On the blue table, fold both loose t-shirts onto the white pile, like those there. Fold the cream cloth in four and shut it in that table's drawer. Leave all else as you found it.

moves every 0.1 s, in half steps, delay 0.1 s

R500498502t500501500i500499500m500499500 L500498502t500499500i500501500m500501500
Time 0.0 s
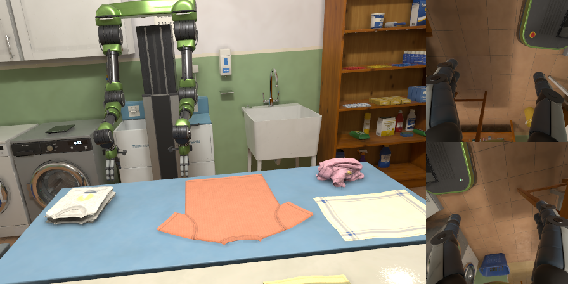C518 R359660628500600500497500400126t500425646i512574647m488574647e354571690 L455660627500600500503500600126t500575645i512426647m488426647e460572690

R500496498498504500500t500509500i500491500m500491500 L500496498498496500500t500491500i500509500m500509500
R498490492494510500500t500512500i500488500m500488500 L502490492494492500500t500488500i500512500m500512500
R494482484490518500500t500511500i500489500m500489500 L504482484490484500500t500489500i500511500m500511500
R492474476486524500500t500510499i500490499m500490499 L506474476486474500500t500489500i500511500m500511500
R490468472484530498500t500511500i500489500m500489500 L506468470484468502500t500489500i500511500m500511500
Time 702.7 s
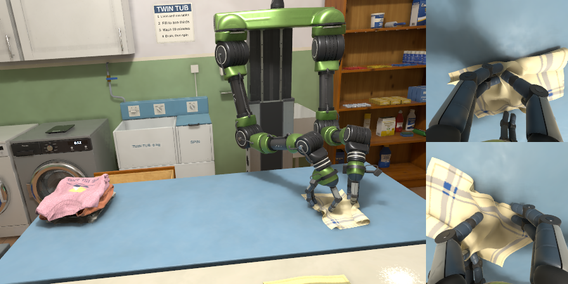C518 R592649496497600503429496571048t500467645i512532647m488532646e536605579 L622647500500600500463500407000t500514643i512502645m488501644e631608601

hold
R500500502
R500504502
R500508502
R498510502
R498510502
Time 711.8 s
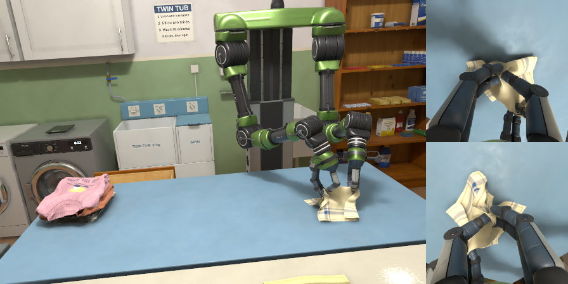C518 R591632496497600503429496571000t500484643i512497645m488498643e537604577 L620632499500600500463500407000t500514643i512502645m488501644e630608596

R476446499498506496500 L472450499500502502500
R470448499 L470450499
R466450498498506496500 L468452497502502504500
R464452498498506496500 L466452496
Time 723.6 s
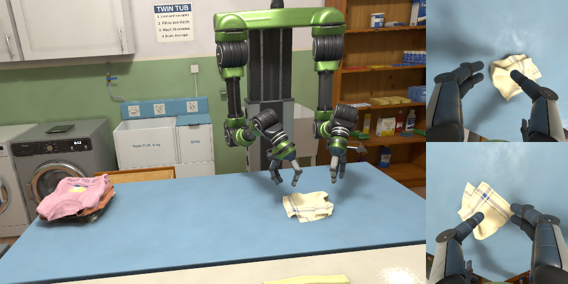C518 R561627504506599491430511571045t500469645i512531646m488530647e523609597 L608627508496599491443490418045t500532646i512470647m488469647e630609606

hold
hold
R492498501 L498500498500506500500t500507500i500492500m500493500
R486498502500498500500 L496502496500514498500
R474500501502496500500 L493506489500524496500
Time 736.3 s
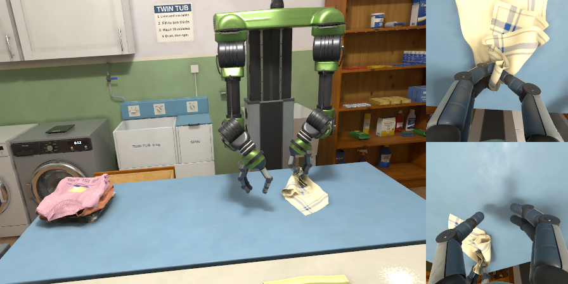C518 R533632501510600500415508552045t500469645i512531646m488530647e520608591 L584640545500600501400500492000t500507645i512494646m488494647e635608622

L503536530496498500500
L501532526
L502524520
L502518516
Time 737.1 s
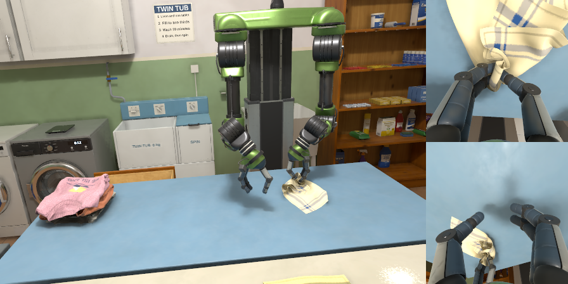C518 R533632501510600500415508552045t500469645i512531646m488530647e520608591 L584647550500600500400500492000t500507645i512494646m488494647e638607628

hold
L500498504t500473483m500522488
Lt500485490i500510494m500511493
L499496506t500508498i500489499m500490498
L499496506t500524500i500475500m500476499
L499494506t500529501i500472501m500473500
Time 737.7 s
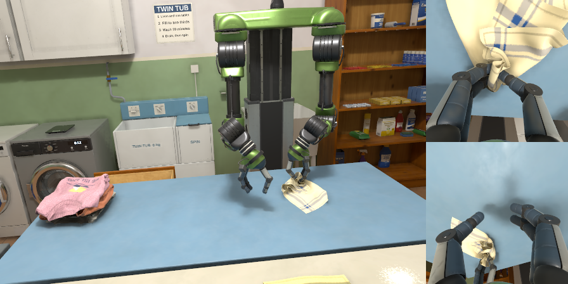C518 R533632501510600500415508552045t500469645i512531646m488530647e520608591 L584646551500600500400500491009t500513644i512487645m488487645e639607629

L499494506t500523502
L499494506t500510500i500490500m500490500
L501494506t500502500i500497500
L501494506
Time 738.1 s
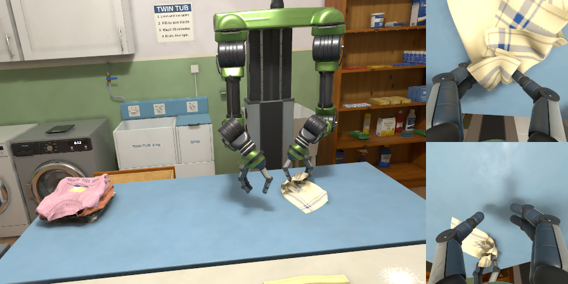C518 R533632501510600500415508552045t500469645i512531646m488530647e520608591 L584646552500600500400500492051t500535645i512467646m488467646e639607629

hold
L499496506
L499496506
L499494508
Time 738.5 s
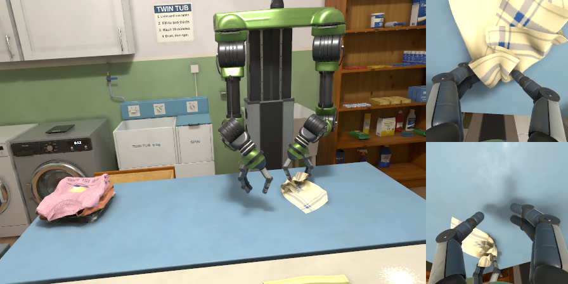C518 R533632501510600500415508552045t500469645i512531646m488530647e520608591 L584645552500600500400500491051t500534645i512467646m488467646e639607629

hold
hold
hold
hold
L500484502
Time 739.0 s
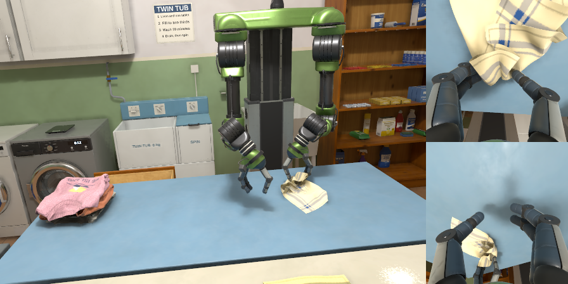C518 R533632501510600500415508552045t500469645i512531646m488530647e520608591 L584644553500600500400500491051t500534645i512467646m488467646e639607630

L502470502
L504446500502498500500
L508432497502496500500
L519428490502490502500
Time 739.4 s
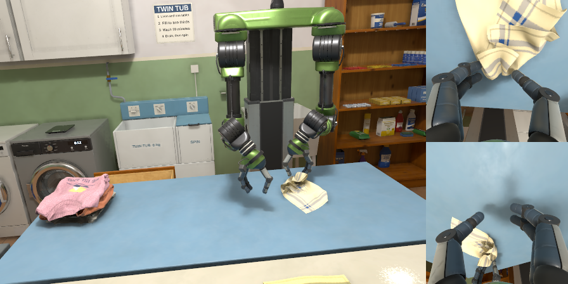C518 R533632501510600500415508552045t500469645i512531646m488530647e520608591 L584638553500600500400500491051t500534645i512467646m488467646e638607628

L534436482500484502500
L549452471500482504500
L560466462500480504500
L567476457502482504500
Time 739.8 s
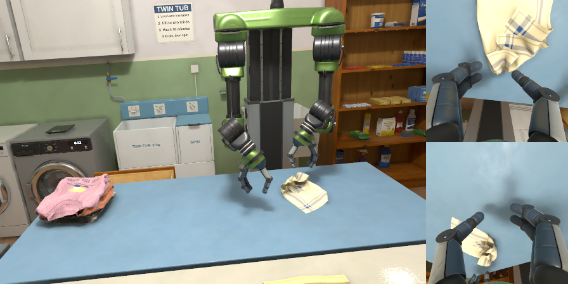C518 R533632501510600500415508552045t500469645i512531646m488530647e520608591 L591629548497600500402498482051t500534645i512467646m488467646e636608626

L569484453502482502500
L570490449500484502500
L568492447500484502500
L566496445500482504500
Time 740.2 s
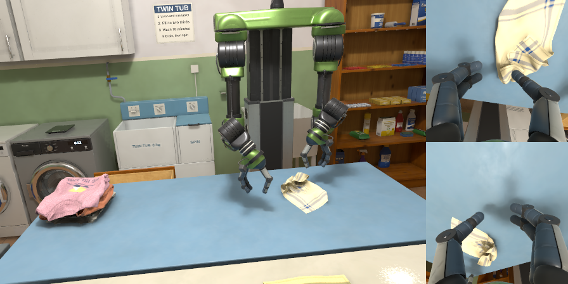C518 R533632501510600500415508552045t500469645i512531646m488530647e520608591 L602627540495600501404496473051t500534645i512467646m488467646e632609622

L565498443500482504500
L563498440500482504500
L559498436500482502500
L556498434500480502500
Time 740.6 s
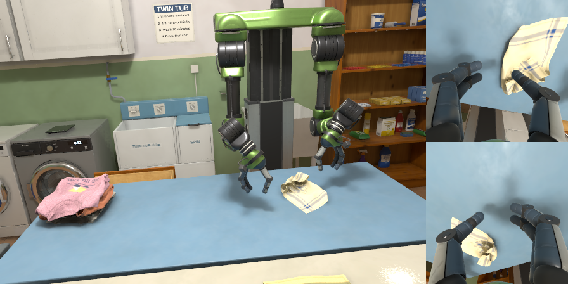C518 R533632501510600500415508552045t500469645i512531646m488530647e520608591 L612627530493600500407493463051t500534645i512467646m488467646e631609615

L554500433502480504500
L547500441500484504500
L538500450500486502500
L528498463500490502500
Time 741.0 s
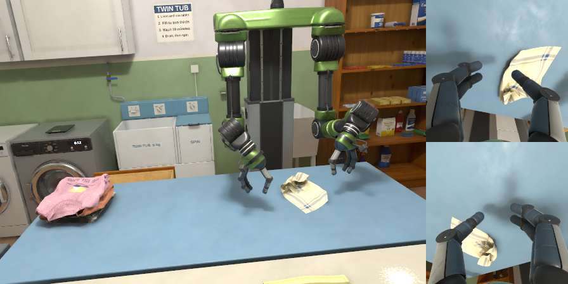C518 R533632501510600500415508552045t500469645i512531646m488530647e520608591 L620627520490600500411492454051t500534645i512467646m488467646e632609606

L519498472500492500500
L512498483
hold
hold
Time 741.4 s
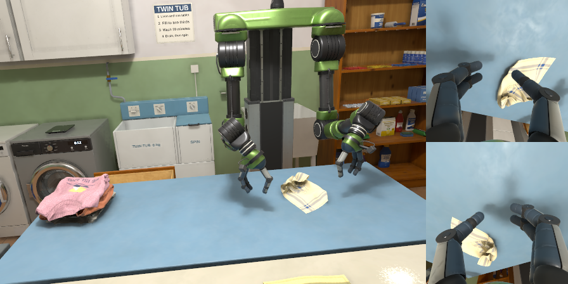C518 R533632501510600500415508552045t500469645i512531646m488530647e520608591 L622627516490600500413492451051t500534645i512467646m488467646e632608603

hold
hold
R512500503500502500500t500502500i500499500m500498500
R524500503500506502500t500506499i500496499m500496499
R542500505502510504500t500502500i500499500m500499500
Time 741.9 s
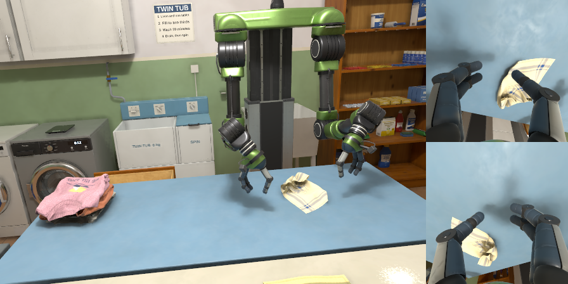C518 R535632502509600500416508553040t500472645i512529646m488528646e520608591 L622627516490600500413492451051t500534645i512467646m488467646e632608603

R558500504502512504500t500499500
R568502505502514504500
R572504506502516504500
R572504506502516504500
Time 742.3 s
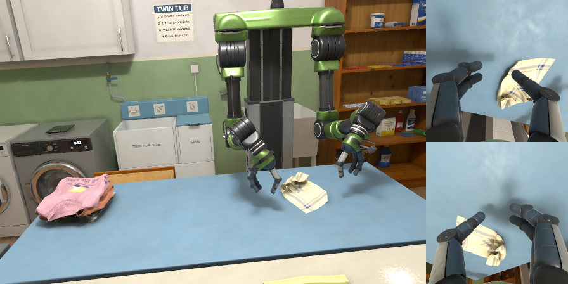C518 R544632502507600501419505559042t500470645i512529646m488529646e522608592 L622627516490600500413492451051t500534645i512467646m488467646e632608603

R572506506502516504500
R572506504500516504500
R572508502500518504500
R572510502500516504500
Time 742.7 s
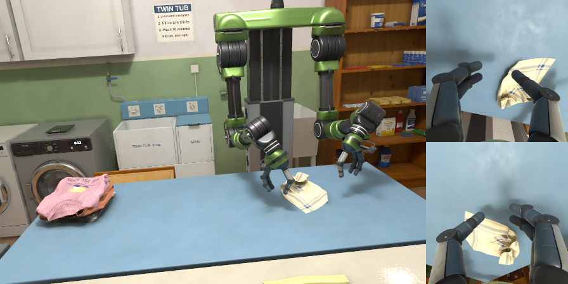C518 R555634502504600501425502566042t500470645i512529646m488529646e523608593 L622627516490600500413492451051t500534645i512467646m488467646e632608603

R572510502502514504500
R570512500502512504500
R570514500500512504500
R568520499500512504500
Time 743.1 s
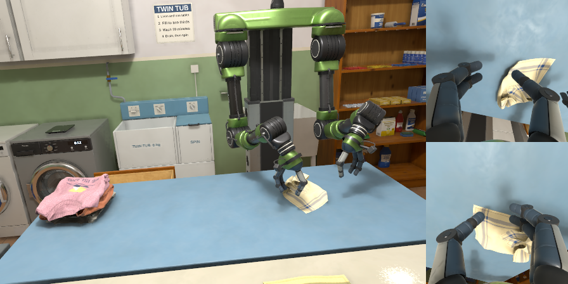C518 R567636502502600502430500572042t500470645i512529646m488529646e526608590 L622627516490600500413492451051t500534645i512467646m488467646e632608603

R566524499500512504500
R556536500502512504500
R544546501502512504500
R528548501
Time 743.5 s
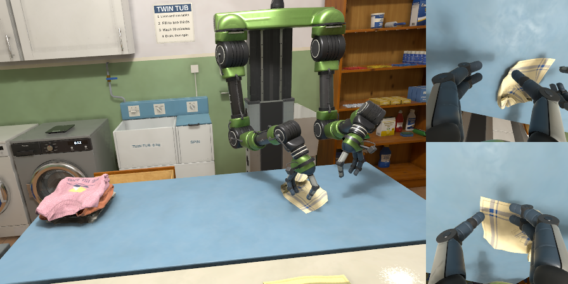C518 R576641502499600503435497576042t500470645i512529646m488529646e528608588 L622627516490600500413492451051t500534645i512467646m488467646e632608603

R514544502
R504536502
R502528504
R500518502
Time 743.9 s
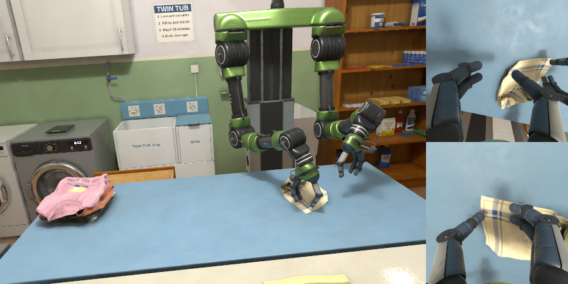C518 R578647502498600503437497577042t500470645i512529646m488529646e528608589 L622627516490600500413492451051t500534645i512467646m488467646e632608603

hold
hold
hold
hold
R497500510
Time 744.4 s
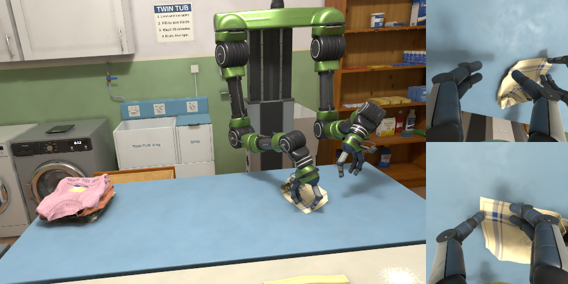C518 R578649502499600503437497577042t500470645i512529646m488529646e528608589 L622627516490600500413492451051t500534645i512467646m488467646e632608603

R496502514498500502500
R496502514
hold
hold
